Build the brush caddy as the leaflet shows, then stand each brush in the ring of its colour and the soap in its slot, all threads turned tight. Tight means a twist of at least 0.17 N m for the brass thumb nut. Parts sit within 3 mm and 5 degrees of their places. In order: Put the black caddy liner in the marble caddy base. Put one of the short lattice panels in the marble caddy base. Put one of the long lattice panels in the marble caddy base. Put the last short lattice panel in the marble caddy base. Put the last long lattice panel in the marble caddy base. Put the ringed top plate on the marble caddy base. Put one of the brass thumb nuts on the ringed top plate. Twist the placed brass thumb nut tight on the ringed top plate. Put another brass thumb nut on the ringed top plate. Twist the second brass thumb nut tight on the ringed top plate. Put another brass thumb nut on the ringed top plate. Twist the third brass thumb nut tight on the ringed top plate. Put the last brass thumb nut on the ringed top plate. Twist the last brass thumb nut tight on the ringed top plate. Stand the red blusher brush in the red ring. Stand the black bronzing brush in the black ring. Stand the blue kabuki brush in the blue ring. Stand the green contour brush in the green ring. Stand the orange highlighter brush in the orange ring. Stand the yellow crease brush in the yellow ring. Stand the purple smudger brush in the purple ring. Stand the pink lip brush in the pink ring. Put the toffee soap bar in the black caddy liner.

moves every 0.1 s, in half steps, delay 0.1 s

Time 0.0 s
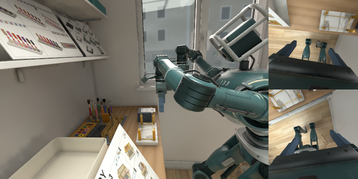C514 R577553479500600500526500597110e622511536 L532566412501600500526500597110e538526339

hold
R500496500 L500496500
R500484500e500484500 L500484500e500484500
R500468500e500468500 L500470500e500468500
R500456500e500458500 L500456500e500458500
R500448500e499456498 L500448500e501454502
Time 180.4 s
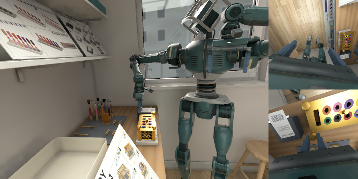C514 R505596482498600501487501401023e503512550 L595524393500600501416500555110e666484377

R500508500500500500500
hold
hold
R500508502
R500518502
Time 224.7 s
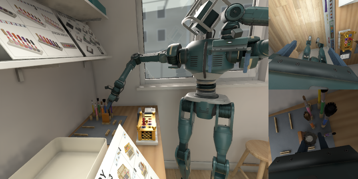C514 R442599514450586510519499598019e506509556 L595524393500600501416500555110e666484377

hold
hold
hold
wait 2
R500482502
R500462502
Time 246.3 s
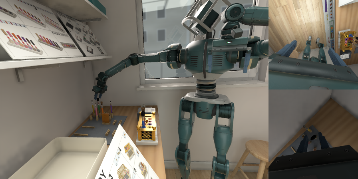C514 R419588533463587534566499575036e500509544 L595524393500600501416500555110e666484377

R500556500
R500554500
R500544500
R500532500
R502516500
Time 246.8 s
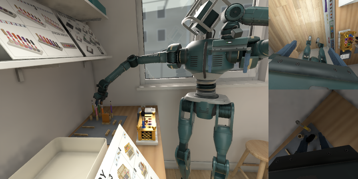C514 R419601533463587534566499575036e498513538 L595524393500600501416500555110e666484377

hold
R500500498
R500500498500500500464
R500500500
hold
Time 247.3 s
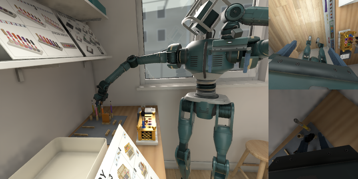C514 R419601533463587534566499575020e498513537 L595524393500600501416500555110e666484377

hold
hold
hold
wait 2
R500482500
R500462500
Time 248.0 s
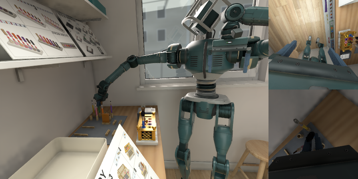C514 R419601533463587534566499575012e498512538 L595524393500600501416500555110e666484377

R500446500
R500438500
R502438498500502500500
R506446496500508500500
R518460492500518500500
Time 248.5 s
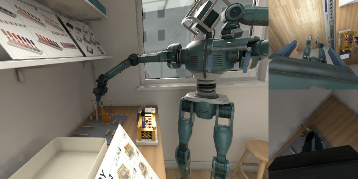C514 R419586533463587534567499574012e501509546 L595524393500600501416500555110e666484377

R528474486500530500500
R534486482500536500500
R536494478500538498500
R538496480500538498500
R538496480500538500500
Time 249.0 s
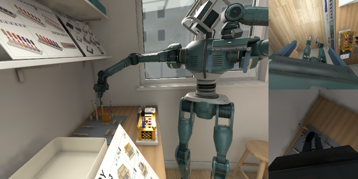C514 R428581528476587544587499549012e500509543 L595524393500600501416500555110e666484377

R538496480500538500500
R538498480500540500500
R538498480502540500500
R538496478500538498500
R538496478500538500500
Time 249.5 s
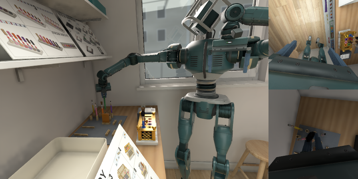C514 R437580523491586550598500519012e498508538 L595524393500600501416500555110e666484377

R538496478500538500500
R538496478500538500500
R538496478500538500500
R538496478500538500500
R538496478500538498500
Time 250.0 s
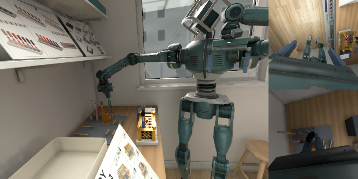C514 R447579517508586550599500484012e497508535 L595524393500600501416500555110e666484377

R538496476500538498500
R538496476500538500500
R538496476500538500500
R538496476500538500500
R538496474500538500500
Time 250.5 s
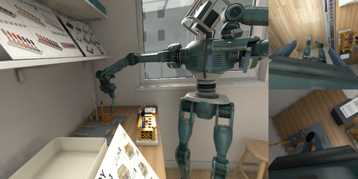C514 R458577510526586544585501448012e496509534 L595524393500600501416500555110e666484377

R536496474500538500500
R536496476500538500500
R536496476498538500500
R536496474498538498500
R536496474500540498500
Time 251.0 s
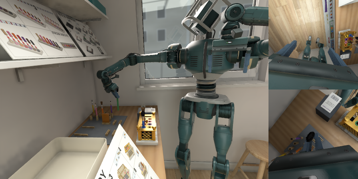C514 R467576504538587533565501424012e497509536 L595524393500600501416500555110e666484377

R536496474500538500500
R536496472500538500500
R536496472500538500500
R534496474500538500500
R534496474500538500500
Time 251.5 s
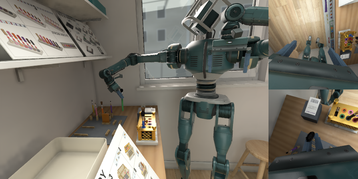C514 R477575495547587517531501405012e498509540 L595524393500600501416500555110e666484377

R534494474500540498500
R534496472500540500500
R534496472500538500500
R534496472500538500500
R532496474498538500500
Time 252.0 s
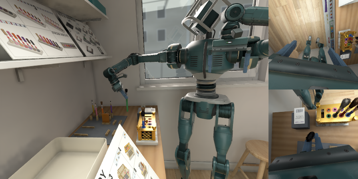C514 R485574489550587501500501400012e501509546 L595524393500600501416500555110e666484377

R532496474500538500500
R532496474500538498500
R532496472500538498500
R532496472500538500500
R530494474500538500500
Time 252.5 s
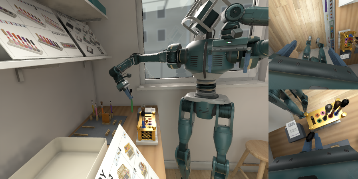C514 R494573481547587484465501406012e505509553 L595524393500600501416500555110e666484377

R530494474498540500500
R530496474500540500500
R530496474500538500500
R530496474500538500500e514506520
R530496474500538500500e514508518 Le500504500
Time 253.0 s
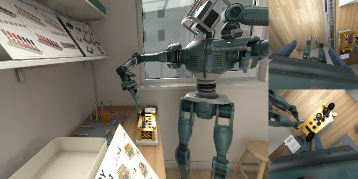C514 R501572474537587468434500425012e509509559 L595524393500600501416500555110e666485377

R528496474500538500500
R528496474498538500500
R528502476500538498500
R526508478500536498500
R522520482500528500500
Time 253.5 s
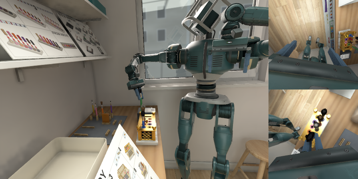C514 R509572467524587457412500452012e510509562 L595524393500600501416500555110e666485377

R514528490500518500500
R506520496
hold
R500500500
hold
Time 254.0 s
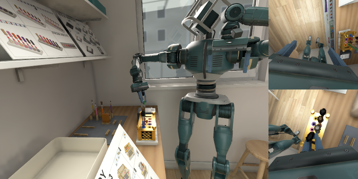C514 R511576465519587454408500462012e510509561 L595524393500600501416500555110e666485377

R500502500
R498512500
R496524500500502502500
R496530500
R500534500
R500544500
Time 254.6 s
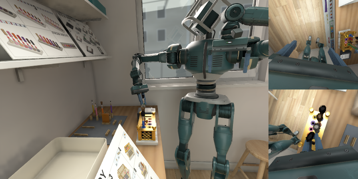C514 R511582465517587454407499462012e509509559 L595524393500600501416500555110e666485377

R500554500
R500550500
R500544500
R500534500
R498526500
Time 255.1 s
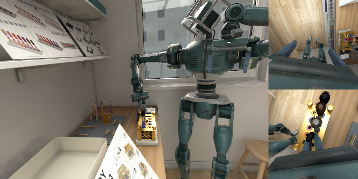C514 R511594465518587454407499462012e506510555 L595524393500600501416500555110e666485377

R500514500
hold
hold
hold
R500500500500500500519
hold
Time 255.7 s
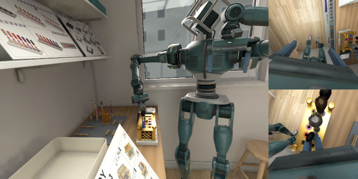C514 R511596465518587454407499462012e505511554 L595524393500600501416500555110e666485377

hold
hold
R500496500
R500480500
R500460500
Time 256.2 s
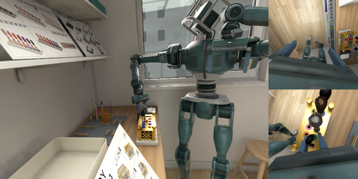C514 R511595465518587454407499462031e505511555 L595524393500600501416500555110e666485377

R500434500
R500412500
R498398502500496500500
R496396508500490500500
R490416518500480498500
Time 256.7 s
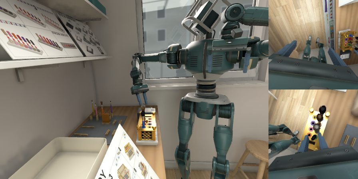C514 R510574465518587455408498461031e511508562 L595524393500600501416500555110e666485377

R482438528500468498500
R476460534500462500500
R476476534500460500500
R476488534500460500500
R476496534500460500500
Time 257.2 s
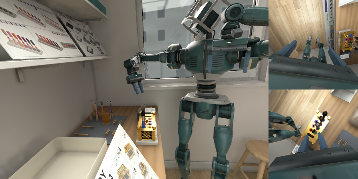C514 R506561474531587463424499435031e512508564 L595524393500600501416500555110e666485377

R474504534500460500500
R472506534502460500500
R472506532502462500500
R474506532500462500500
R472508532500460500500
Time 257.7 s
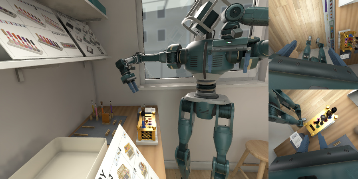C514 R499562483543587477452501412031e509508560 L595524393500600501416500555110e666485377

R472508532500460500500
R470506530500462500500
R470506530500462500500
R468506530500460502500
R468506528500460502497
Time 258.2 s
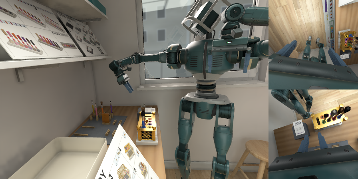C514 R491564491549587494486501401031e505509554 L595524393500600501416500555110e666485377

R468506528502462500500
R466506528502462500500
R464506526500460500500
R464506526500460500500
R464506524500460502500
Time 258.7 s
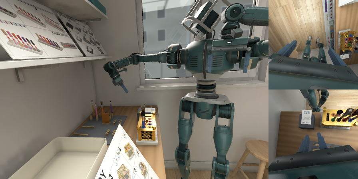C514 R482565499549586512522501403028e502509548 L595524393500600501416500555110e666485377

R464506524500462502500
R464506524500462500500
R462506524500460500500e490494478 Le502500500
R460506520500460500500
R460504518500462502500
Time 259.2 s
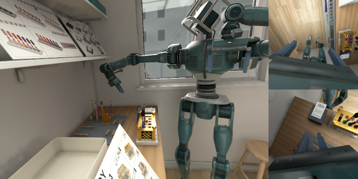C514 R472567505542586528555501417028e499509542 L595524393500600501416500555110e666485377

R460508520500460500500
R460506520500460500500
R458506518502460500500
R458506516500460502500
R458506514500462502500
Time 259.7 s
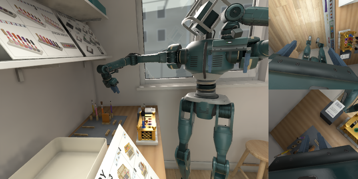C514 R462568510530586542581501442028e498509538 L595524393500600501416500555110e666485377

R456506516500462500500
R456506514500460500500
R456506512500460500500
R454506510500460500500
R454506510500460500500
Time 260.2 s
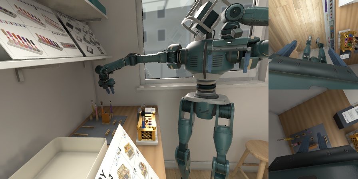C514 R450570514513586549597500474028e497510536 L595524393500600501416500555110e666485377

R454506508500462502500
R454508508500462502500
R454510508500460500500
R454516506500460500500
R452532504500462500500
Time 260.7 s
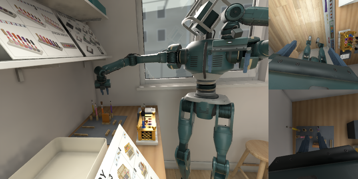C514 R438572517495586551599500510028e497510535 L595524393500600501416500555110e666485377

R456546504500464500500
R470548502500476500500
R486542500500488502500
R496524500
R500508500
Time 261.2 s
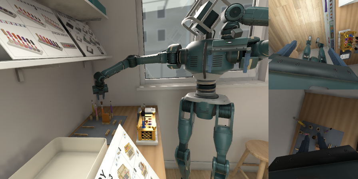C514 R430583518484586549595500532028e496513532 L595524393500600501416500555110e666485377

R500500500498500500500
hold
R500502500
R500518498
R500538498
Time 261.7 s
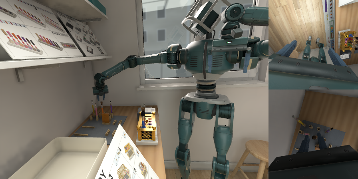C514 R430584518484586548595500532028e496513532 L595524393500600501416500555110e666485377

R500550500
R500556500
R500556500
R500554500e496516472
R500544500e498516478
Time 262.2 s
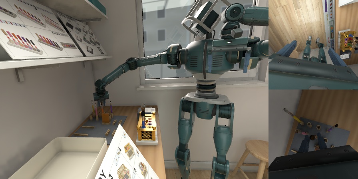C514 R430597518484586548595500532028e495518526 L595524393500600501416500555110e666485377

R500530498e500514486
R502516500e500506494
R500506500
hold
R500500500500500500472
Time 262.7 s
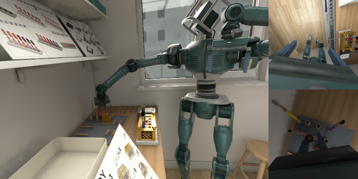C514 R430603518484586548595500532028e495520524 L595524393500600501416500555110e666485377

hold
hold
hold
hold
hold
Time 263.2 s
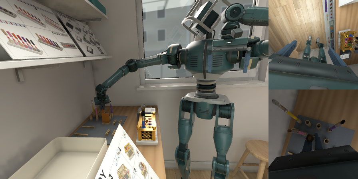C514 R430603518484586548595500532011e495520524 L595524393500600501416500555110e666485377

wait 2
R500482500
R500460500
R500436500
R502418500
R514406504500498498500
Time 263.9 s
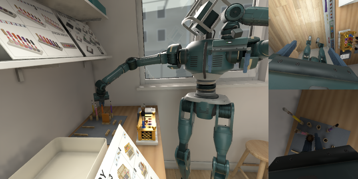C514 R430588517484586548595500532011e496515529 L595524393500600501416500555110e666485377

R530404508500496498500
R558418512500494500500
R582436512502490500500
R596456503502486500500
R602468493500486498500
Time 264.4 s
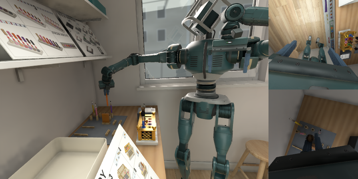C514 R449570519478586546591501541011e503509550 L595524394500600501416500555110e666485377

R604472479500486498500
R602474467500484498500
R598474455500482498500
R594474445500484498500
R590474436502484498500
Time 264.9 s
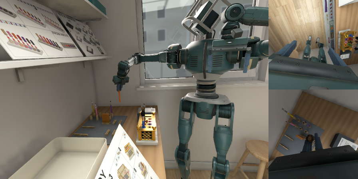C514 R472563509472586542585501553011e507509557 L595524394500600501416500555110e666485377

R584476430502484498500
R580476424500484498500
R578474422500484498500
R578474420500482498500e466478418 Le500500500
R576474420500482498500e469464408
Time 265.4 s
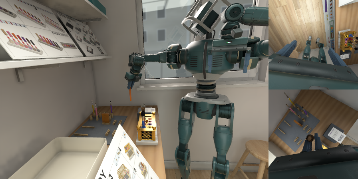C514 R493556489466586538575500566011e499507541 L595524394500600500416500555110e666485377

R574470422500484500500e475454400
R578476424500484500500e481452398
R580490430500484500500e493444392
R580512436500484498500e503438392
R562548454500488498500e508462410
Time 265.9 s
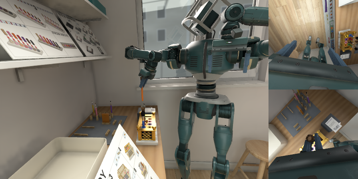C514 R513553469461586532564501577011e495493513 L595524393500600500416500555110e666485377

R542582470500492500500e504502426
R520600486e498534450
R506598496e498544466
R500578500e496538484
R500552500e496534494
